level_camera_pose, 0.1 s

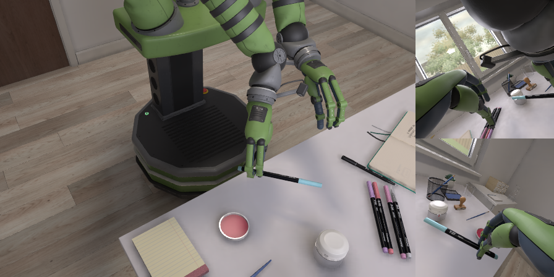R 115 628 526, 2 97 -25, -37 -22 -90, 7, tips 15 29 146, 22 51 143, 6 51 143. L 275 560 611, 20 75 -63, -23 66 71, 35, tips 15 -16 147, 23 -66 144, 6 -66 143. Camera 713, 0 71 71, 100 0 0
R529657381502597475463478410007t500500500i500500500m500500500 L569640403520575437477566571035t500500500i500500500m500500500

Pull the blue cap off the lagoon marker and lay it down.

R528656382504596471482472406000t501517499i499492496m500495498 L566642402520575437477566571036
